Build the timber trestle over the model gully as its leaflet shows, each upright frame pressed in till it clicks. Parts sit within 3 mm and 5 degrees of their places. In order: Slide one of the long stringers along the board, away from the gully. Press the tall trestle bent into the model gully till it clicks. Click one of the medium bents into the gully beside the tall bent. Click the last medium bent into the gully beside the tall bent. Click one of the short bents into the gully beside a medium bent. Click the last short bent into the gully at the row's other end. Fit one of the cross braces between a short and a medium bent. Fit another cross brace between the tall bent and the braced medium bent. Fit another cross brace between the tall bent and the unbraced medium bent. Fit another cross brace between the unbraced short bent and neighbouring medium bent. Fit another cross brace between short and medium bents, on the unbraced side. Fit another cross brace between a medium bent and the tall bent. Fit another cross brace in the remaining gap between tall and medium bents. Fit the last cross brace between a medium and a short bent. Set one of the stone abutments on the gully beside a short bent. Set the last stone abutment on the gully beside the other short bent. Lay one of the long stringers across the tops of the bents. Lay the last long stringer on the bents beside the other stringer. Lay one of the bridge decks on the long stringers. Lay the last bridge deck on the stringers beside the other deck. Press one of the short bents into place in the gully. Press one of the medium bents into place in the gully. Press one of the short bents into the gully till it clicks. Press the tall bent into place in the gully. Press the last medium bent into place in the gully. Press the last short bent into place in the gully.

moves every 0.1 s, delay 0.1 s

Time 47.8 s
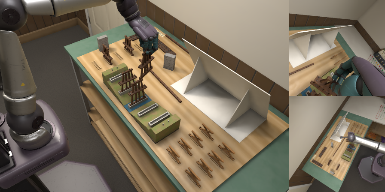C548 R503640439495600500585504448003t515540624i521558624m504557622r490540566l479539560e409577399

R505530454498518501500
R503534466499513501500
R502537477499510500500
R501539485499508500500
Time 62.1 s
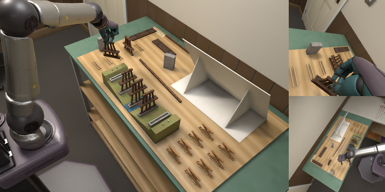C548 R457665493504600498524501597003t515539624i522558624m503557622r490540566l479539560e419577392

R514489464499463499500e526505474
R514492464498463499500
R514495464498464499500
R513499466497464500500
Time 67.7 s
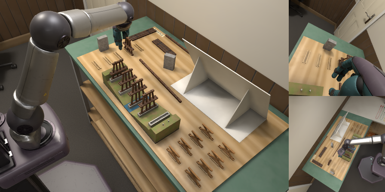C548 R471664486501600494479506598022t515528624i524565626m506565625r490540566l479539560e439584388

R506504547502534498500
R505507547502534499500
R505510548502534499500
R505513548502534499500
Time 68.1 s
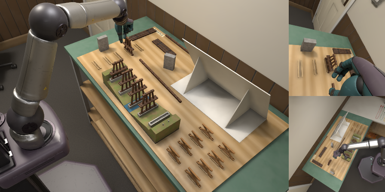C548 R474666502500600495517505598022t515528624i524565626m506565625r490540566l479539560e435585400

R505515548503534499500
R505516547503534498500
R505518547503534498500
R505519546502534498500
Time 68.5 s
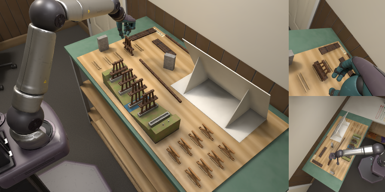C548 R475671518499600497553503585022t515528624i524565626m506565625r490540566l479539560e428589416

R505519544502533498500
R503519535502526498500
R502518525502518498500
R501513513501510499500
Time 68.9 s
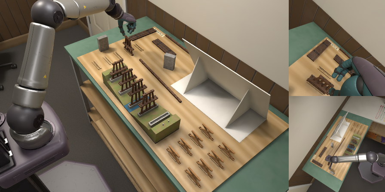C548 R477678531499600500578501563022t515528624i524565626m506565625r490540566l479539560e420599434

hold
R500503501
hold
hold
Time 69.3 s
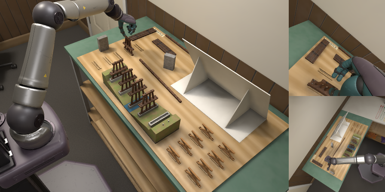C548 R477680534500600500582500558022t515528624i524565626m506565625r490540566l479539560e419603439

hold
R500506499
R500513499
R499518499
R499518499
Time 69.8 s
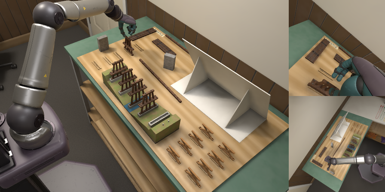C548 R477682534500600500582500558022t515528624i524565626m506565625r490540566l479539560e419603440

R499513499
hold
hold
hold
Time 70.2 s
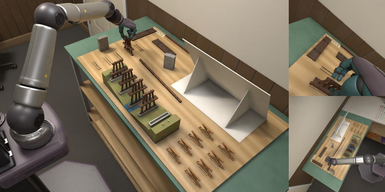C548 R477687534500600500582500558022t515528624i524565626m506565625r490540566l479539560e419605441

hold
Rt500507500i498496500m499495499
Ri498494498m499494498
Rt500507499i498494498m499494497
Rt501508499i499494498m499494498
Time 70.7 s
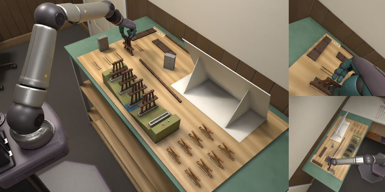C548 R477687534500600500582500558011t515534624i522561624m505560623r490540566l479539560e419605441

Rt501508499
Rt501508499i500496499m499496499
Rt501510498i500495499m500495498
Rt501512496m500494497
Rt501513496
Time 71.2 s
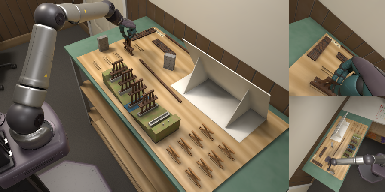C548 R477687534500600500582500558004t516538625i522557624m504557622r490540566l479539560e419605441

Rt500514495
Rt500514495
Rt500515494
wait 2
R500490498
R500481498
R500474499
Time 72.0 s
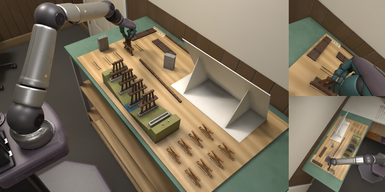C548 R477687534500600500582500558003t515540624i522558624m504558623r490540566l479539560e419605441

R500474498
R500482499
R500489499
hold
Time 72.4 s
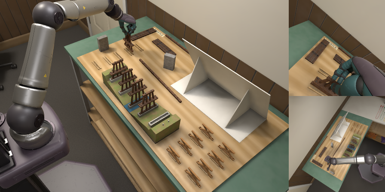C548 R477679534500600500582500558003t515540624i522558624m504557622r490540566l479539560e418603439

hold
hold
R503492489500503500500
R506485478500507500500
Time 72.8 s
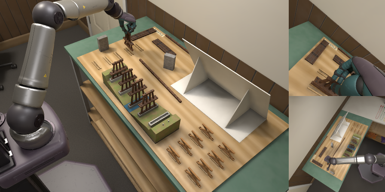C548 R477678534500600500582500558003t515540624i522558624m504557622r490540566l479539560e418603439

R510476463500512500500
R513471452499516500500
R516468444499518500500
R518467440499519500500
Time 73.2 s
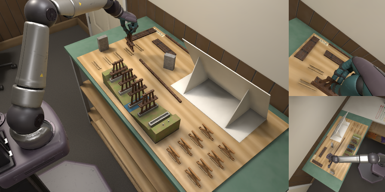C548 R481671523500600500589500546003t515540624i522558624m504557622r490540566l479539560e416597434

R518467439499520500500
R518467439499520501500
R518468439499520501500
R519468438499520500500
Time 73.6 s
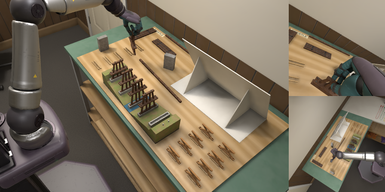C548 R486661504499600500597501526003t515540624i522558624m504557622r490540566l479539560e412588424

R519470437499520500500
R518471436499521500500
R519474436499521500500
R519476435499521500500
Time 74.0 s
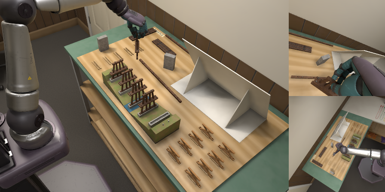C548 R492651483499600499600501503003t515540624i522558624m504557622r490540566l479539560e409583415

R519479434499520501500
R519481434499520501500
R520484433499519500500
R520486433499518500500
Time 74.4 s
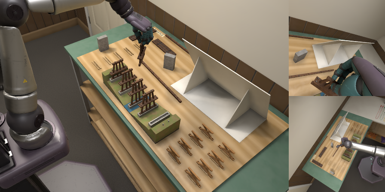C548 R499645463498600499598502480003t515540624i522558624m504557622r490540566l479539560e407579407

R520490432499518500500
R520492431499518500500
R520495431499518500500
R520497431499518500500
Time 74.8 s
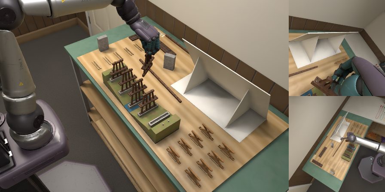C548 R505641441498600499592501461003t515540624i522558624m504557622r490540566l479539560e407577400

R520499431499518500500
R520502433499519500500
R518510437499519500500
R516519444499519500500
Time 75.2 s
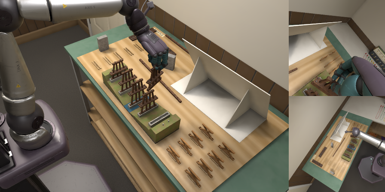C548 R512642419498600498582501443003t515540624i522558624m504557622r490540566l479539560e408576397

R512527455499516500500
R509531467499513500500
R506535478499510500500
R503538486499509500500
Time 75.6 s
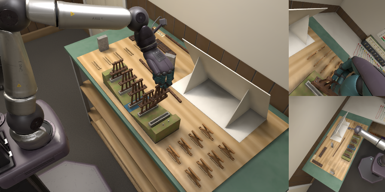C548 R516650405497600498571501429003t515540624i522558624m504557622r490540566l479539560e412578400

R501540492500508500500
R500540496500507500500
R499536498500506500500
R500529498
